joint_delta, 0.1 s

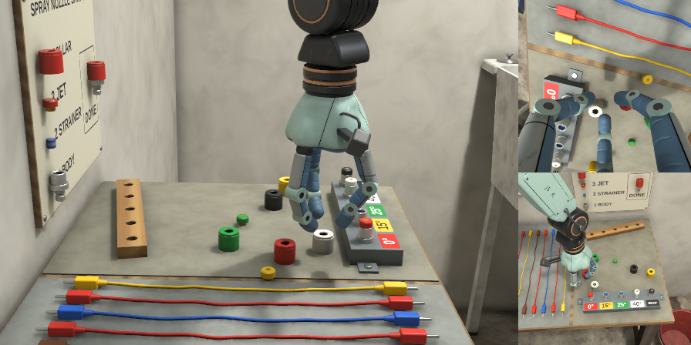R joints 25 20 132 8 21 -29, 303 -153 69, -1 0 -100, 100 -5 -1, 29, tips 0 -22 147, 19 11 147, -19 11 147. Torso joints 272. Camera 229 575 373, 19 -92 -33, -98 -21 2

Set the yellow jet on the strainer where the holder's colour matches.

R444534465487496593500t500500500i500499500m500500500
